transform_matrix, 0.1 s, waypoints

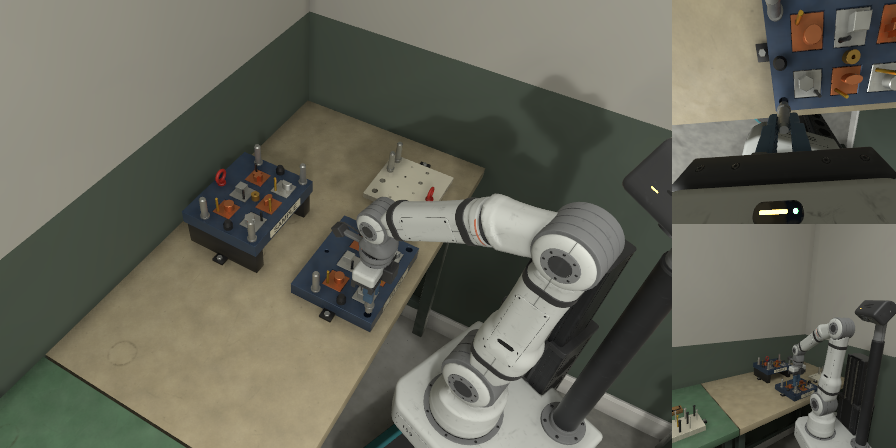R 107 -261 115, 0 0 -100, -92 -38 0, 15. Base. Camera 651 253 1142, -44 -51 -74, -79 61 4
matrix: 0.381 -0.924 -0.001 0.107 -0.924 -0.381 0.002 -0.261 -0.002 0.000 -1.000 0.115; gripper: 0.015
base: 0.000 0.000 0.000

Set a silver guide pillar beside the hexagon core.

matrix: 0.387 -0.922 0.000 0.107 -0.922 -0.387 -0.001 -0.261 0.001 0.000 -1.000 0.103; gripper: 0.000
